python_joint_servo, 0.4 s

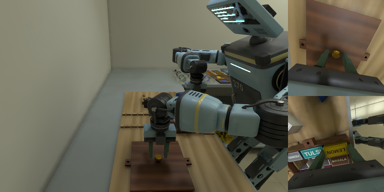R joints 112 29 -92 130 87 -89 12, 334 -80 94, 1 0 -100, -100 1 -1, 71. L joints 108 43 -90 80 87 -85 -53, 579 292 54, -1 0 -100, -100 1 1, 45. Torso joints 434. Base. Camera 663 809 511, -5 -92 -39, -100 5 2
right.servo_j([1.956, 0.511, -1.605, 2.268, 1.515, -1.546, 0.201])
right.gripper.move(0.071)
left.servo_j([1.879, 0.744, -1.579, 1.397, 1.516, -1.483, -0.922])
left.gripper.move(0.045)
torso.move(0.434)
base.move(0.000, 0.000, 0.000)

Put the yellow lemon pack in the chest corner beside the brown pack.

right.servo_j([1.949, 0.511, -1.611, 2.267, 1.504, -1.542, 0.200])
right.gripper.move(0.068)
